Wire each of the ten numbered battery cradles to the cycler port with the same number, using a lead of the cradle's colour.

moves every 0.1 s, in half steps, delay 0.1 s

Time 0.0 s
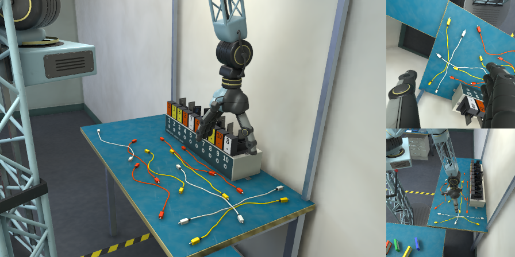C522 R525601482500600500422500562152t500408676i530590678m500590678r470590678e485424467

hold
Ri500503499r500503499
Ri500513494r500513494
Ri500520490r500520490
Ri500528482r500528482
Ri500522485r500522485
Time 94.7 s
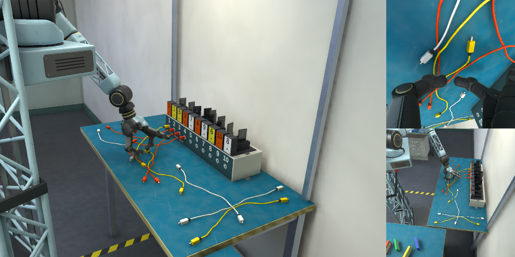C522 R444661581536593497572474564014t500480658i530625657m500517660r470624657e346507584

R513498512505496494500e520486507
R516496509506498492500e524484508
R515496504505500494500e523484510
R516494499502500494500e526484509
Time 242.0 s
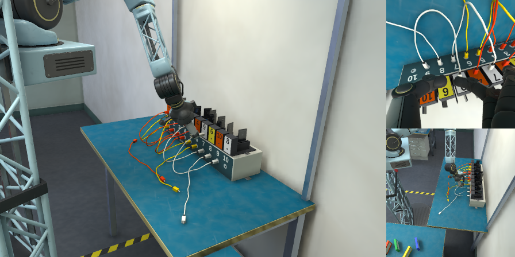C522 R498630566539584539467474591013t500481658i530620661m500517660r470618663e427473581

R478502449491540506500r500505496
R479500447492540507500r500505496
R476502442492540507500r500503497
R477500443492540507500r500501499
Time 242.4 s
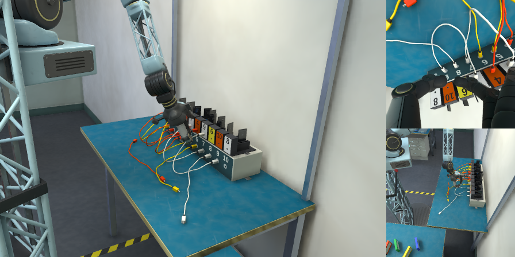C522 R494631554544587520498478598014t500481658i530625657m500517660r470624658e424468580

R477500443492540507500r500501499
R477500443494540508500r500502498
R479502444496540509500
R481502446494540511500
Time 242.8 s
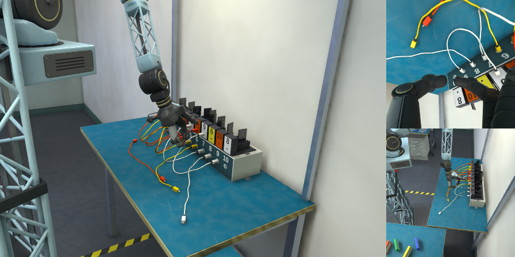C522 R489631543544590506524482596014t500481658i530625657m500517660r470623659e425465579

R479500447494538511500
R481500448496538509500r500503497
R480502453497540510500
R482508454497540510500
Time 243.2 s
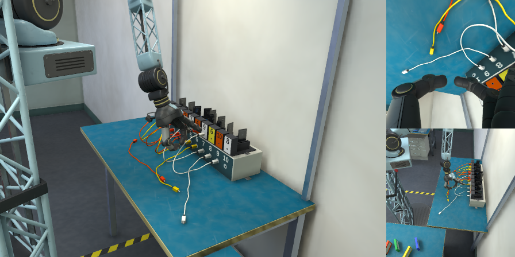C522 R485631532537592492550487586014t500481658i530625657m500517660r470623659e432461575

R483524455498538509500
R485546459500534510500
R492574474500522507500
R499596492
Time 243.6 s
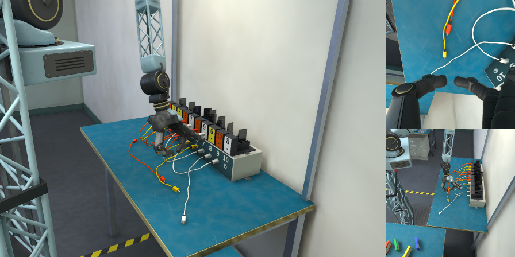C522 R481636523528594482572492569014t500481658i530625657m500517660r470622659e442462571

R498598499
R497584500
R500566500
R501554498
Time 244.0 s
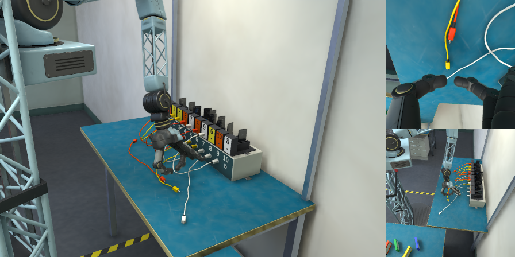C522 R481655521525595481575494566014t500481658i530625657m500517660r470622659e448481573

R500530500
R498510499
hold
R500500500
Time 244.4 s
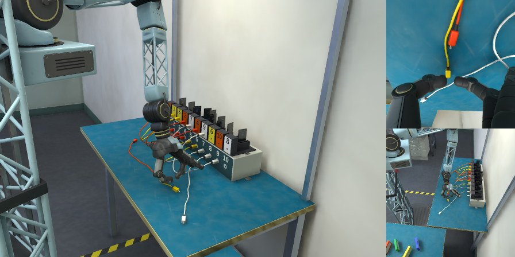C522 R481662521525595481574493566014t500481658i530625657m500517660r470622659e449488574

hold
R497504500498498493500
R496508499494496485500
R492514501490492480500
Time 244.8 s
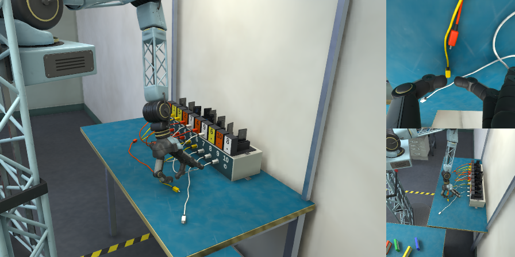C522 R481662521527594481574493567014t500481658i530625657m500517660r470622659e447489575

R493516500488492476500e364578558
R494522498489492474500e356588550
R496526499490492477500
R497526500494494485500
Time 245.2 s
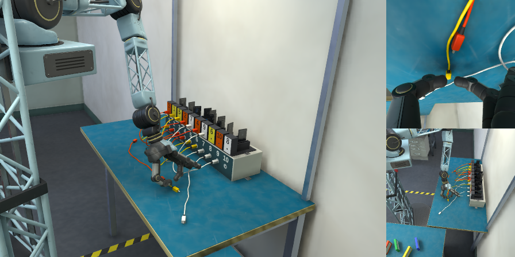C522 R480667521543587476569486571014t500481658i530625657m500517660r470622659e416508587

R498524499t500502500m500498500r500502498
R502516497t500505500m500495500
R501508498
Rt500505500m500495500r500503497
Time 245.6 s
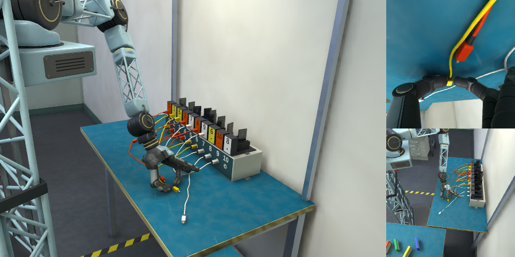C522 R480671521547584475567484573011t500482658i530625657m500516660r470622660e411514588

Rt500499500m500499500
Rt500504498i500498501m500492496r500502498
Rt500508495i500495504m500485491r500498501
Rt500512493i500492507m500480488r500495504
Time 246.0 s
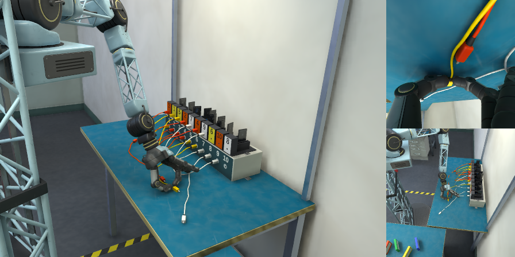C522 R479671521547584475567484573007t500484658i530623658m500514661r470620661e411514588

Rt500509495i500492506m500485491r500492506
Rt500506497i500492506m500490495r500494505
Rt500507496i500492506m500488494r500496503
Rt500508495i500492505m500486492
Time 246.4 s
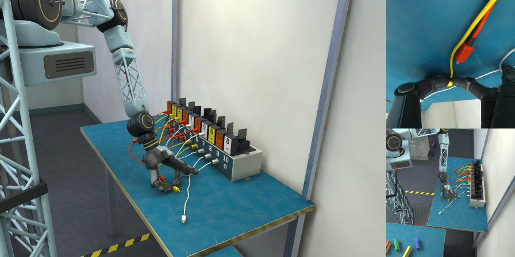C522 R479671521547584475567484573006t500484658i530616664m500514661r470610669e411514588

R501498498t500509494i500492505m500484491r500499501
R501480498t500510494i500492505
R500456500i500492505m500483490
R500436500t500509495i500492505m500486492r500499500
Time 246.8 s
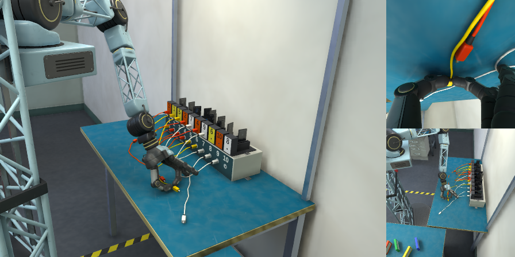C522 R479668521547584475567484573006t500484659i530607670m500513661r470608670e411510588

R500426500t500506496i500492505m500490495
R500410500t500505497i500493504m500492496r500498501
R499398502498500499500r500495503
R500392503498496499500i500498500r500494503
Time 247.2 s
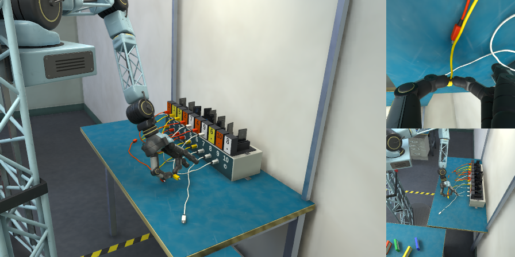C522 R479654521547584475566484573006t500484659i530599675m500513661r470607671e411497588

R502396507501488498500m500491496
R508424513501478498500t500506496i500499500m500490495
R511456518502468497500t500507496i500498501m500489494r500496502
R514480525502462497500t500508495m500487493r500495502
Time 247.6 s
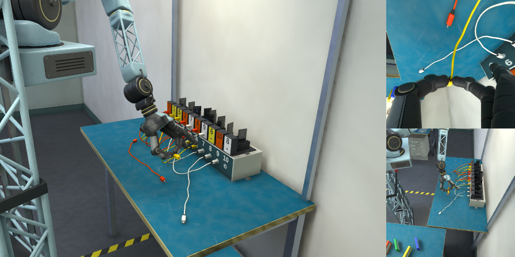C522 R480634522550584480560483578006t500484659i530597675m500513661r470601674e409477586

R514490528502458497500m500486492
R519494532502458497500t500509495r500497501
R521496538505460496500r500498501
R525498546507460498500
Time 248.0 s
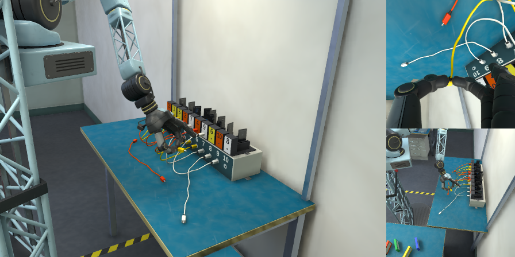C522 R484631530555583498532480593006t500484659i530595676m500513661r470595676e408479587

R527498550506460499500
R531500558504460498500
R533500562506460499500e517516500
R532506561506460499500e523522500
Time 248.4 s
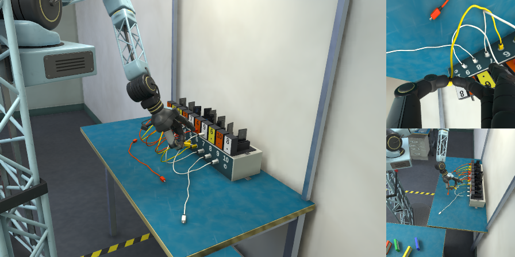C522 R489630539555583514508478597006t500484659i530595676m500513661r470594677e411481587

R532510554506460499500e532528497
R527518548506460499500e535534496
R523522542506460502500e538538496
R518528533506460502500
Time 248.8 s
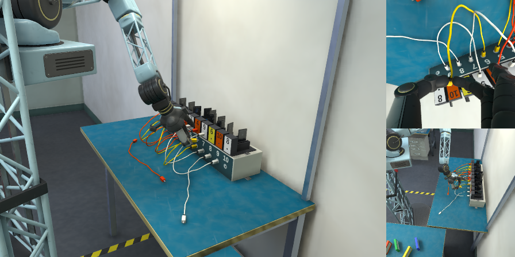C522 R495633553547581534477474594006t500484659i530595676m500513661r470594677e418488586

R517532528506460502500
R518536523504460501500
R518538523504462501500
R517536520504472501500
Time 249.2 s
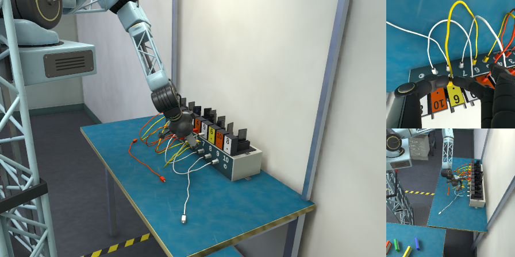C522 R498639558536581546455472585006t500484659i530595676m500513661r470594677e424496585

R518528516503484502500
R513516510502492501500t500508495m500488493
Rt500505496i500499500m500491495
R500500500t500504497m500493496
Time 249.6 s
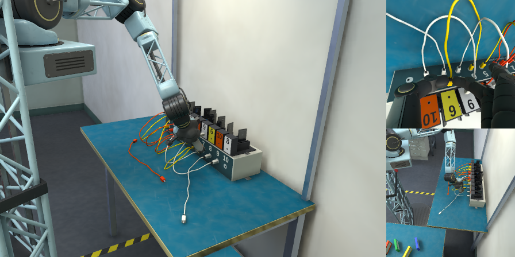C522 R501645562528580553444470577006t500484659i530595676m500513661r470594677e429503583

hold
Ri500501500
R509490504r500501499
R520480510
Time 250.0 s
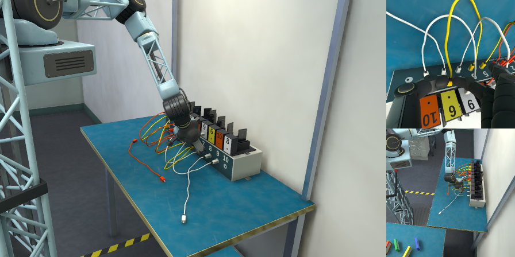C522 R502644562528580553443469577006t500484659i530595676m500513661r470594677e430503583

R528474516499498502500t500505497m500492496
R532474517m500493496e507478500
R531482516
R525490514
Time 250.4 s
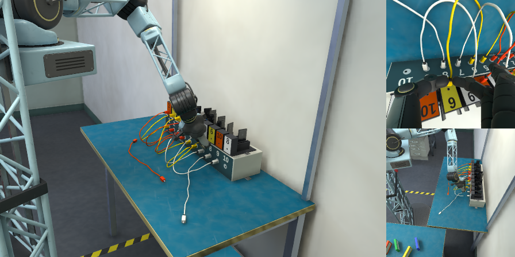C522 R507640565527580553443470576006t500484659i530595676m500513661r470595676e431499583

R519496512
R514498508
R509500504
R508500503
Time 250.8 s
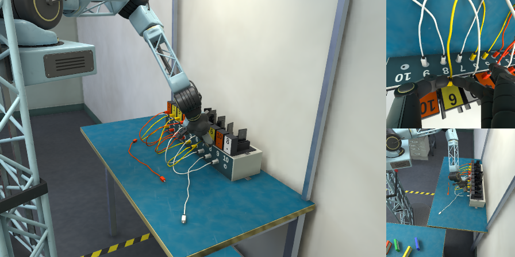C522 R511639567527580553443469576006t500484659i530595676m500513661r470595676e432498582

R506500502
Rm500492496
Rt500506496m500491495
Rt500507496m500490494
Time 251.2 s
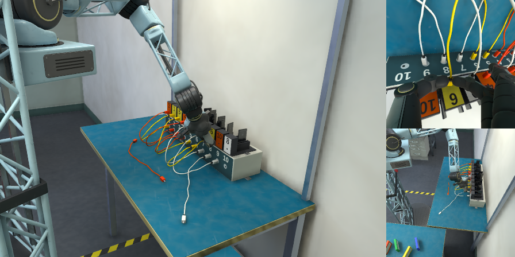C522 R512639567527580553443470576006t500484659i530595676m500513661r470595676e433498582

Rm500488494
Rm500490494r500499501
R500500503t500509495i500501499m500486492r500501500
R505500506500498500500t500513492i500503498m500480487r500502499
R508500509t500516490i500502499m500475484
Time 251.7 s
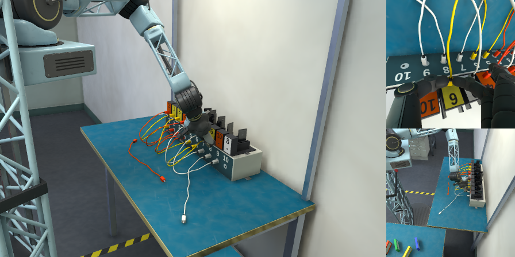C522 R512639567528580553443470576006t500484659i530595676m500513661r470595676e433498582

R512500514i500501500m500475483r500500499
R515500516i500499501r500499501
R517500518501496498500i500498501
R518500516501494498500
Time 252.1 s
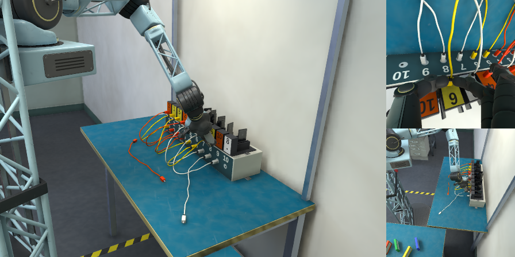C522 R513639569527581553443470576006t500484659i530597676m500513661r470596675e433498582

hold
hold
R504500508t500512492m500480488r500499500
R496500502t500504498m500493497
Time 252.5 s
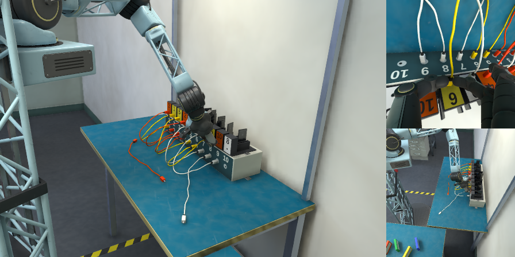C522 R513639569526580553441470575006t500484658i530595676m500514661r470596676e434498582

R493500500t500499500m500500501r500501500
R491498498m500501500r500501500
R489490492500498500500t500499500m500502500
R484480485t500499500
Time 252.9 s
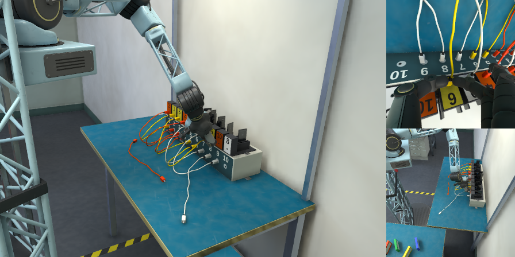C522 R512639569527580554441470574007t500483659i530595676m500513661r470596676e433498582

R478468486t500497500i500504498m500504500r500503498e484478505
R469460494497498500500t500498499i500516491r500515491e471466508
R450472517494494501500i500517491m500502499r500517490e448468516
R429488542492492501500i500516490r500519488e427470521
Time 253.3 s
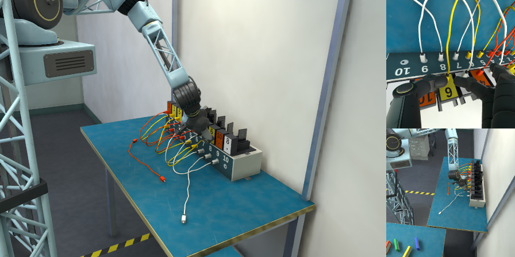C522 R508633567526580554440470574012t500481659i530599674m500517661r470599674e430494583

R416504559489492502500i500516489r500516489e410474523
R414508565489492502500i500512490r500512491e407474521
R413510567489490502500i500509492r500507494e408478516
R413512567489490502500e408478513
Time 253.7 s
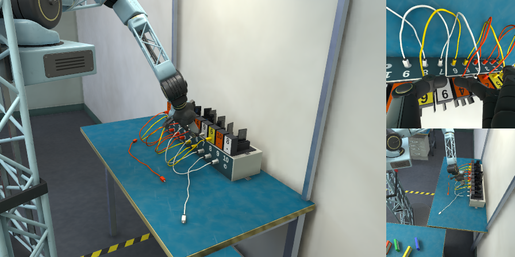C522 R490633579522584549435475572013t500481658i530621660m500517660r470623659e409487588

R411512569489490502500i500503498r500501499e411478509
R413510570490492500500r500504496e418478503
R415510567490492500500e422476501
R414512565492492501500r500504496e426478499
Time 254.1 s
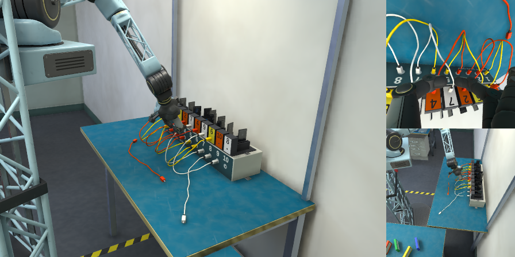C522 R474635591519587545431479569013t500481658i530626656m500517660r470622660e395484589

R413512567492492501500r500504496e430480497
R413512567490492500500e435480494
R413510567490490500500r500503497e443476493
R413510567490490500500e452478491
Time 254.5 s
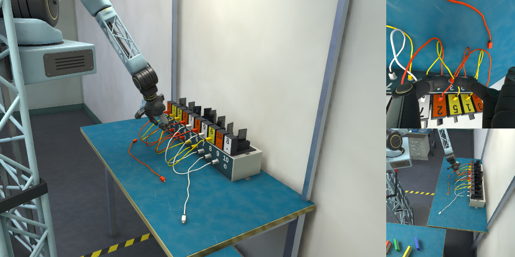C522 R456637605516590540427484567013t500481658i530625657m500517660r470622659e380479589

R414510568490490500500e454478491
R413512567488490499500e472478491
R413516567488490499500e485482494
R418522563490490500500e492490497
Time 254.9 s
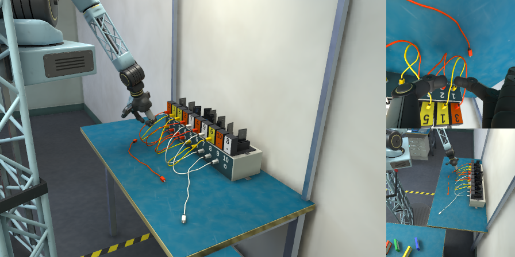C522 R436640620514593533422490562013t500481658i530625657m500517660r470621660e370474587

R437546548493490500500r500503497
R459568532494494501500
R482576514
R496570505r500503497
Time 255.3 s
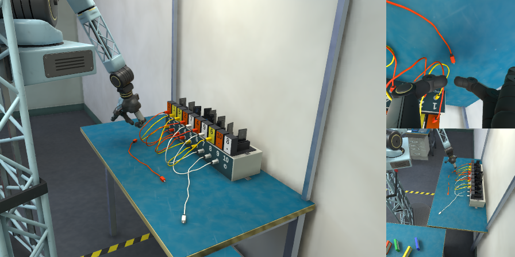C522 R424649629513595529419493558013t500481658i530625657m500517660r470620661e370479588

R501558498
R501544498
R501524498r500503497
hold
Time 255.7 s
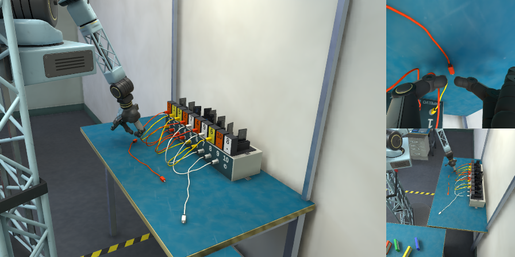C522 R424661629512595529419493558013t500481658i530625657m500517660r470619662e371490589

Rr500503497
Rr500503497
Rr500503497
R501502498504494498500
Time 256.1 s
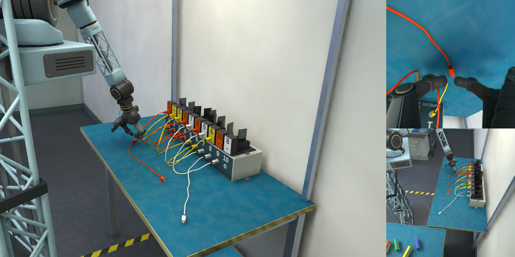C522 R424662629512595529419493558013t500481658i530625657m500517660r470617664e370491589

R500504497510486497500r500505496
R496506495515480496500
R498506493520476497500
R500506493522472497500r500505496e430574483
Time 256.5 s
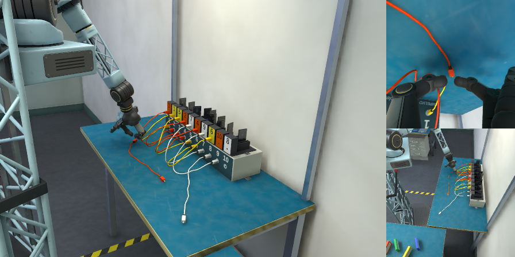C522 R424663629511593535414491551013t500481658i530625657m500517660r470618663e362497588

R501508496524472498500r500505496
R499514494521474498500
R501524496517480500500
R500530497510486500500r500502498
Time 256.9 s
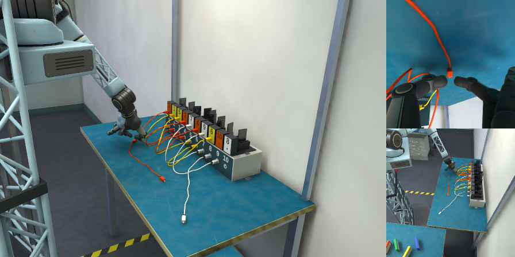C522 R423665628503586551406486530013t500481658i530625657m500517660r470623658e352514585

R500530500r500502498
R498522499t500504500m500496500e496530495
R500512500t500505500m500495500r500502498e495518496
Rm500495500e497510498
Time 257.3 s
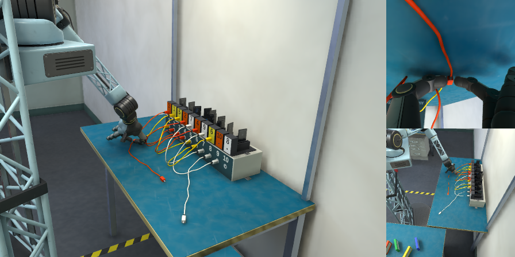C522 R423670628501585553405485526012t500481658i530625657m500517660r470623659e352520585

R500502500t500500501m500498500
Rt500503498i500498502m500492496r500501499
Rt500508495i500495505m500485491r500497502
Rt500511493i500491508m500480488r500493505
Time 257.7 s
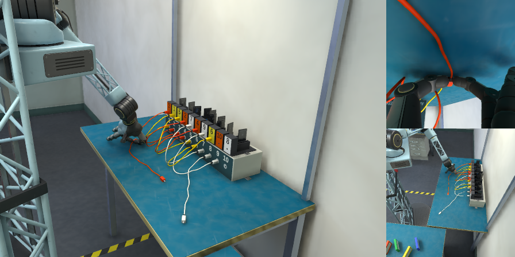C522 R423671628501584553405485526007t500484658i530624658m500514661r470621660e351521584

Ri500491507r500492506
Ri500492506r500494504
R500492497t500510494i500492506m500482489r500498502
R496476495t500510495i500492505m500483490
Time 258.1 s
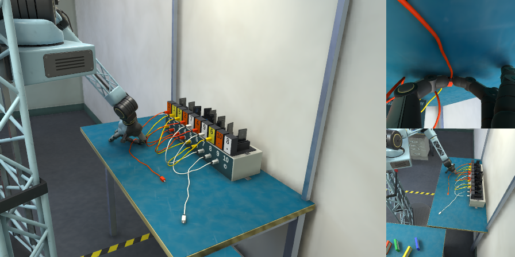C522 R423671628501584554405485526006t500484658i530615665m500514661r470609670e351521584

R498458486502504501500t500508495i500492505m500486492r500502499
R504446471502508501500t500505497i500493504m500491495
R513440452500514500500t500504497i500493504m500493496r500499501
R521436436500518500500i500493504m500492496
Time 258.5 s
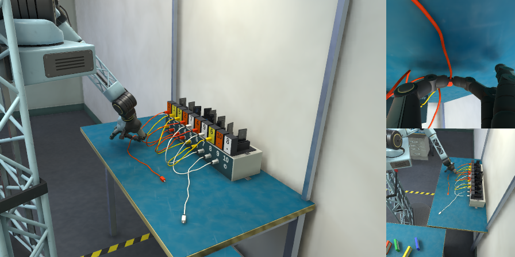C522 R423663625502584554405484528006t500484658i530606671m500513660r470609670e350514585

R528440419499520502500t500505497m500491495
R540448410500522503500t500506497m500490495e503468502
R549462404502520501500t500507496i500498501m500489494
R556472402500518500500m500488493
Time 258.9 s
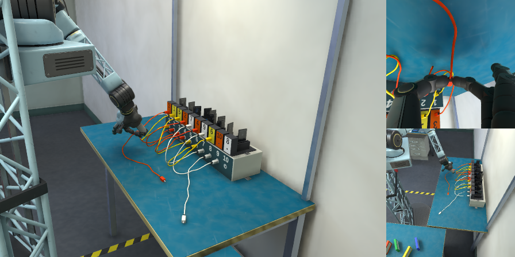C522 R430650607510584553411483543006t500484658i530599675m500513660r470607671e349504585

R559482401500518500500t500508495m500487492
R562486404500518500500i500499500e544520511
R563490402500516500500e549528511
R563490405500514500500t500507496i500499500m500488494e559532511
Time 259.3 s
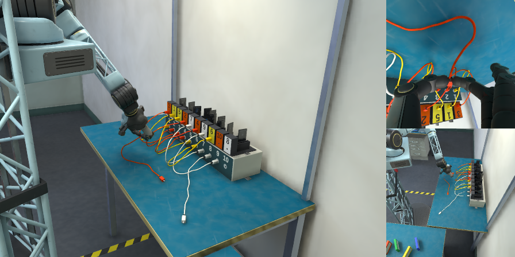C522 R441646590515584552416483552006t500484658i530598675m500513660r470607671e355506587

R565494403499514502500t500505497i500497501m500492496e566534512
R566498405499514502500t500504498m500493497e571542508
R565498406500514500500m500494497e576546505
R566498405500514500500e580548503
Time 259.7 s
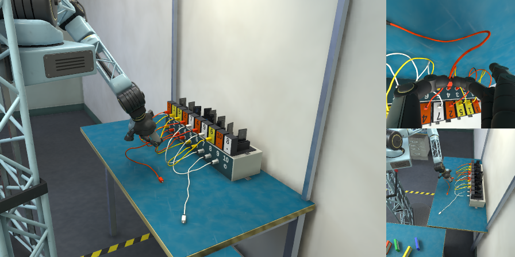C522 R454645570520584550422483560006t500484658i530595676m500513661r470607671e368513589

R566498405502514501500e584550501
R568500406502512501500
R568502406500512500500
R568502409500512500500e592550487
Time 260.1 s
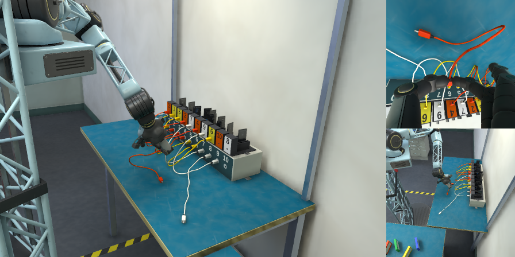C522 R467645550524584549428482567006t500484658i530595676m500513661r470607671e386523589

R571502411500514500500e593548482
R574504411500514500500e597548477
R576506415500514500500e600546470
R581508418500514500500e597542467
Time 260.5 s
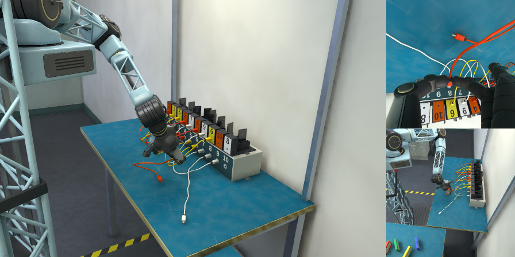C522 R482645532528584546435481574006t500484658i530595676m500513661r470607671e406533585

R587516437500512500500e590534467
R594526465500510500500e577528467
R590534503500508497500m500493496r500501499
R579540541t500505497m500492495
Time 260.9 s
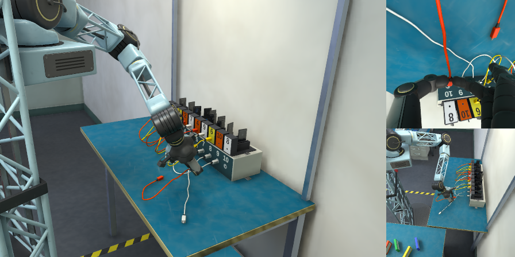C522 R500649519531584544441481579006t500484658i530595676m500513661r470607671e425540578

R562540561498502499500t500506497m500491495r500499500
R551536563t500507496m500489494r500497502e500498500
R540528550m500488494r500495503e497502500
R530522540t500508495m500487493r500495503e497502500
